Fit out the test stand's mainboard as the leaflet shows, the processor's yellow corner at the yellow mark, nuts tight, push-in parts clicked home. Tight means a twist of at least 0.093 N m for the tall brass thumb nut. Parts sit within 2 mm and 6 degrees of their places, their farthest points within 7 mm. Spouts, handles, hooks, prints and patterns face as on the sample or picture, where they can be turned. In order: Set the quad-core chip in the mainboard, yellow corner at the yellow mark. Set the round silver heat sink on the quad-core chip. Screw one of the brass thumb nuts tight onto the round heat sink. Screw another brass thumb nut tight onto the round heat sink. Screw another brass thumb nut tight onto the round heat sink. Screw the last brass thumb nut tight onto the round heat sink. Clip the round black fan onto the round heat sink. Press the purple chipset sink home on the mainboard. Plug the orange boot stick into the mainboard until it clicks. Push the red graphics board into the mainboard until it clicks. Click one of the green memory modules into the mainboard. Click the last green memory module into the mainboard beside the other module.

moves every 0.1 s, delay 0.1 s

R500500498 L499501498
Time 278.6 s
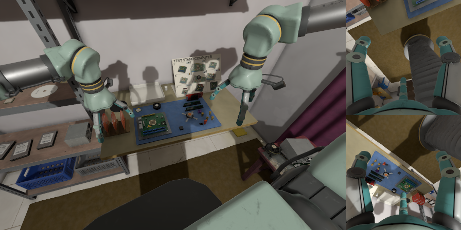C545 R553580345500600500410500456142t500418647i571541647m429541647e606501302 L439595338500600500590500544142t500582647i571459647m429459647e395536283

B501498498
B505492494
R500501499 B511483488
B516474482
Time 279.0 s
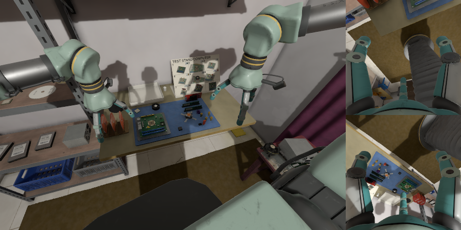C545 R554580345500600500410500456142t500418647i571541647m429541647e607501303 L439595338500600500590500544142t500582647i571459647m429459647e395536284

B521466476
B525459470
B528453466
B530448462
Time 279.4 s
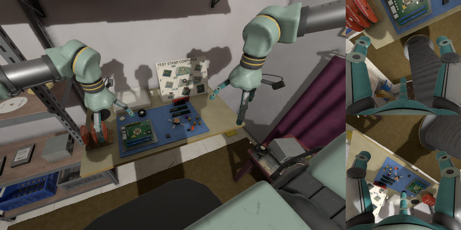C545 R554580345500600500410500457142t500418647i571541647m429541647e604501302 L439596339500600500590500543142t500582647i571459647m429459647e393536280

B532445460
B534442458
L501500498 B535440457
B535440456
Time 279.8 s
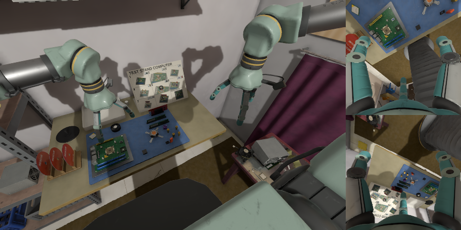C545 R554580345500600500410500456142t500418647i571541647m429541647e603501301 L439595338500600500590500544142t500582647i571459647m429459647e392536278

B535441457
B533444459
B531447462
B528453466
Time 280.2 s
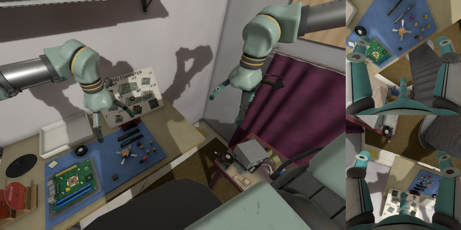C545 R552581344500600499410499457142t500418647i571541647m429541647e601501300 L438596337500600499590501543142t500582647i571459647m429459647e390536277

B525459470
B520466475
B516474481
B511482486
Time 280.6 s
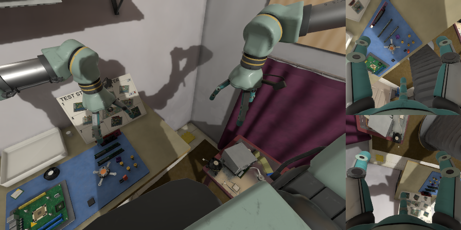C545 R553580344500600500410500456142t500418647i571541647m429541647e604500300 L439595337500600500590500544142t500582647i571459647m429459647e392536279

B506490492
hold
hold
hold
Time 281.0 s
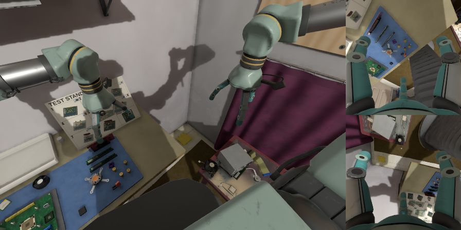C545 R552580344500600500410500456142t500418647i571541647m429541647e605500301 L438595337500600500590500544142t500582647i571459647m429459647e393536281

hold
hold
hold
hold
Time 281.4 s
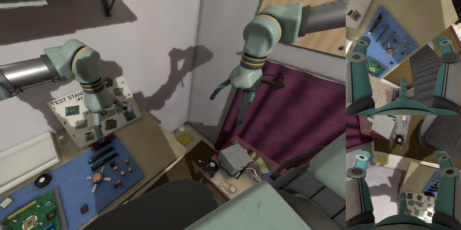C545 R553580345500600500410500456142t500418647i571541647m429541647e606501303 L439595338500600500590500544142t500582647i571459647m429459647e395536283

hold
hold
hold
hold
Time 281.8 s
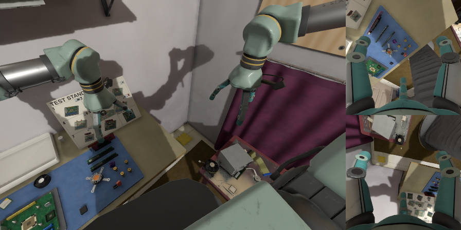C545 R553580345500600500410500456142t500418647i571541647m429541647e606501302 L439596338500600500590500544142t500582647i571459647m429459647e394536283

hold
L494504496500499500500t500496500i496502500m504502500
L485507492500497500500t500488500i489506500m511506500
L474511486500495500500t500488500i490506500m510506500
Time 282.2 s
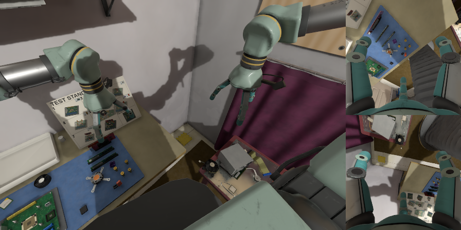C545 R553580345500600500410500456142t500418647i571541647m429541647e606501302 L438596337500600500590500544142t500579647i568461647m432461647e394536283

L467513482500494500500t500490500i491506500m509506500
L460517479500493500500t500494500i491506500m509506500
L455519478501492500500t500495500i490505500m510505500
L452520477500491500500t500495500i490505500m510505500
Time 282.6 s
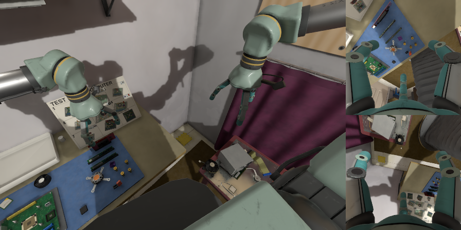C545 R553580345500600500410500456142t500418647i571541647m429541647e606501302 L427601332500600500586500551112t500566647i555469647m445469647e386538276

L452521476500490500500t500494500i490505500m510505500
L452521475500490500500t500492500i490506500m510506500
L451521475500491500500t500492500i490506500m510506500
L451520475500491500500t500491500i490506500m510506500
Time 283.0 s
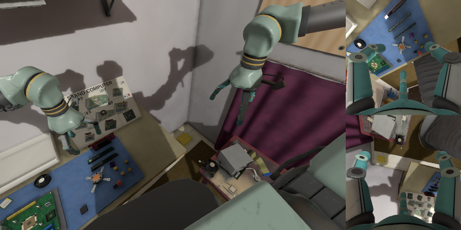C545 R553580345500600500410500456142t500418647i571541647m429541647e606501302 L410607324500600500580500560088t500558647i543475647m457475647e375543265

L451521475500491500500t500492500i490506500m510506500
L452521476500490500500t500492500i489506500m511506500
L452521476500491500500t500489500i490506500m510506500
L451521476500491500500t500488500i495503500m505503500
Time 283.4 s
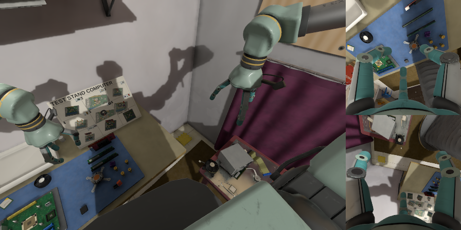C545 R553580345500600500410500456142t500418647i571541647m429541647e606501303 L394614316500600500573500569063t500547647i531482647m469482647e367547253

L451520476500491501500t500488500i497502500m503502500
L451521476500490501500t500497499i497502499m503502499
L452521476500490501500t500492497i487507495m513507495
L452521476500491500500t500496500i499500500m501500500
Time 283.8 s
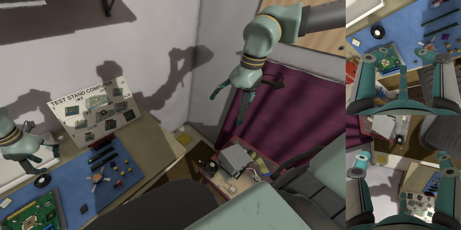C545 R553580345500600500410500456142t500418647i571541647m429541647e606501303 L377621308500600500564500576046t500536646i525485646m475485646e362551242

L452520476500491500500i503498501m497498501
L452520476500491500500t500501500i503498501m496498501
L452520476500491500500t500498501i503499501m497499501
L452521476500491500500t500498500
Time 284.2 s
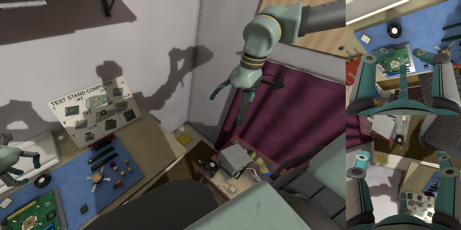C545 R553580345500600500410500456142t500418647i571541647m429541647e606501303 L360628301500600500556500583042t500532646i524486646m476486646e359554232

L452521476500490501500
L452521476500490501500
L452520476501491501500
L453522476501491500500
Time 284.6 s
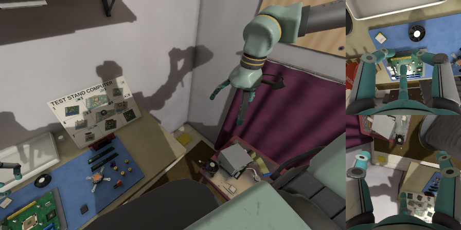C545 R553580345500600500410500456142t500418647i571541647m429541647e606501303 L343635293500600500546500589043t500530646i526485647m475485647e358558227

L455524477500491500500
L464527482500492500500
L474530487500493501500
L486529492
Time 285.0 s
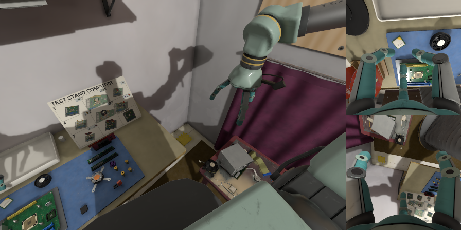C545 R553580345500600500410500456142t500418647i571541647m429541647e607501303 L329644286501600500536500593043t500530646i526485647m474485647e359562225

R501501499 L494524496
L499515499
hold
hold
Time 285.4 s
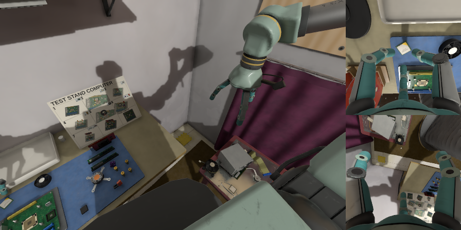C545 R553580345500600500410500456142t500418647i571541647m429541647e606501303 L326651284500600500534500594043t500530646i526485647m474485647e360567227

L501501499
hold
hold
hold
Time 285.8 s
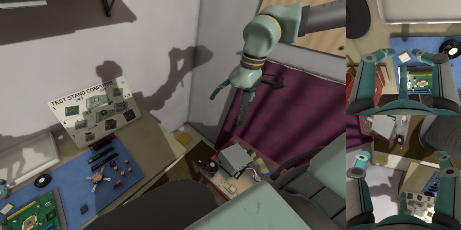C545 R553580345500600500410500456142t500418647i571541647m429541647e606501303 L326652284500600500534500594043t500530646i526485647m474485647e360567227

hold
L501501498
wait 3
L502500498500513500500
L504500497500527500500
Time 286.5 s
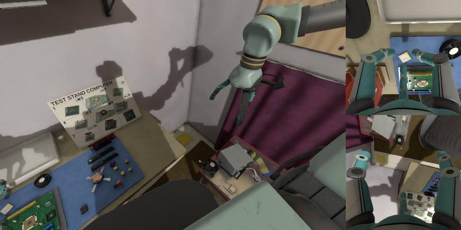C545 R553580345500600500410500456142t500418647i571541647m429541647e606501303 L326652284500600500534500594043t500530646i526485647m474485647e360568227

L505499495500542500500
L506499494500552500500
L506499494500557500500
L507500494500559500500
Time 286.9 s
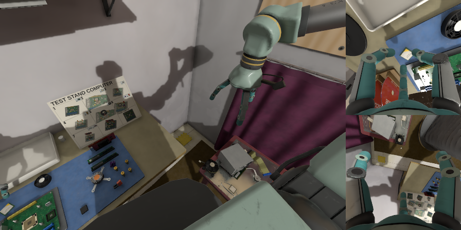C545 R553580345500600500410500456142t500418647i571541647m429541647e606501303 L327651283500600500569500572043t500530646i526485647m474485647e359567225

L506500494500559500500
L506500494500558500500
L506500494500553500500
L505500495500545500500
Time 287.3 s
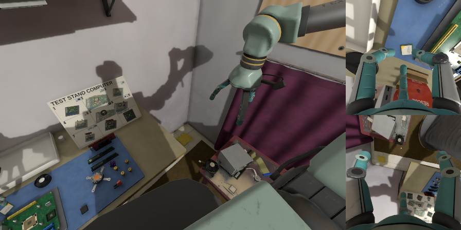C545 R553580345500600500410500456142t500418647i571541647m429541647e606501303 L329651281500600500600500502043t500530646i526485647m474485647e358565223

L504500497500529500500
hold
hold
L501500499500501500500
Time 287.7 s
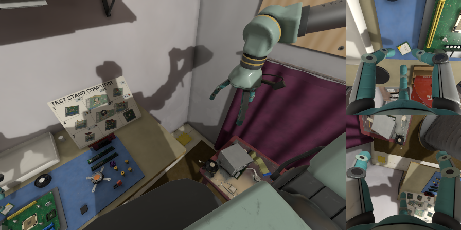C545 R553580345500600500410500456142t500418647i571541647m429541647e606501303 L330651280500600500595500470043t500530646i526485647m474485647e358564222

hold
hold
L500508499500501500500
L500516500
L500522500
